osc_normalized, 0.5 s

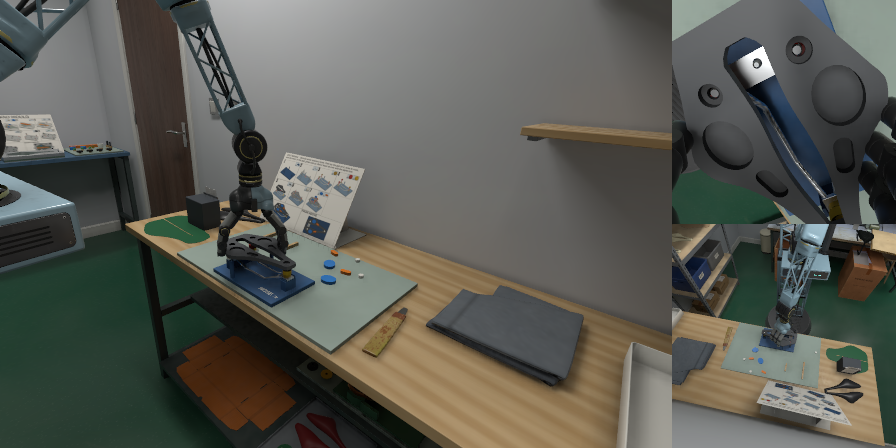R 582 -69 103, -1 0 -100, 80 -61 -1, 136, tips 0 -85 176, 30 81 179, 0 75 178, -30 75 178. Base. Camera -36 -726 514, 79 50 -36, 55 -84 4

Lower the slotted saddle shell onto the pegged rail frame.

[-0.001, -0.004, -0.060, 0.000, 0.000, 0.000, -0.60, 0.000, 0.000, 0.000, 0.000, 0.000, 0.000, 0.000, 0.000, 0.000, 0.000, 0.000, 0.000, 0.000, 0.000, 0.000]
